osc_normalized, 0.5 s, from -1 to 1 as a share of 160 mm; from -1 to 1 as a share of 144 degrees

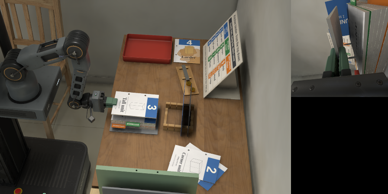R 486 16 98, 100 2 -1, -1 0 -100, 4. Base. Camera 775 -1217 1464, -8 68 -73, 99 12 0

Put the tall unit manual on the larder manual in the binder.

[0.000, -0.006, -0.104, -0.001, -0.005, 0.003, 0.99, 0.000, 0.000, 0.000]
